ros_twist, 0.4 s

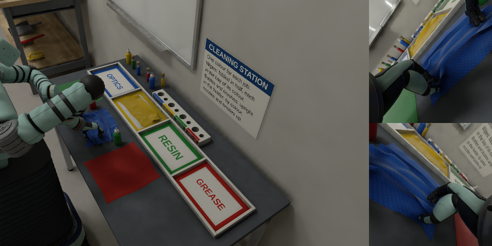R 405 -63 12, 3 5 -100, 98 -22 1, 40, tips 13 13 104, 18 65 105, 4 65 106. L 409 108 10, 2 0 -100, -100 8 -2, 0, tips 13 -26 105, 18 -39 105, 3 -38 106. Base. Camera 106 -1087 1066, 47 56 -68, 80 -59 7

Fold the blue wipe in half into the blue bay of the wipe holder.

right_twist: {linear: {x: -0.001, y: 0.001, z: -0.012}, angular: {x: 0.00, y: 0.00, z: 0.00}}
right_gripper: {position: 0.037}
right_thumb: {thumb_x: 0.000, thumb_y: 0.007, thumb_z: -0.001}
right_index: {index_x: 0.000, index_y: -0.008, index_z: -0.001}
right_middle: {middle_x: 0.000, middle_y: -0.006, middle_z: 0.000}
left_twist: {linear: {x: 0.000, y: 0.000, z: 0.000}, angular: {x: 0.00, y: 0.00, z: 0.00}}
left_gripper: {position: 0.000}
left_thumb: {thumb_x: 0.000, thumb_y: 0.000, thumb_z: 0.000}
left_index: {index_x: 0.000, index_y: 0.000, index_z: 0.000}
left_middle: {middle_x: 0.000, middle_y: 0.000, middle_z: 0.000}
cmd_vel: {linear: {x: 0.000, y: 0.000}, angular: {z: 0.000}}
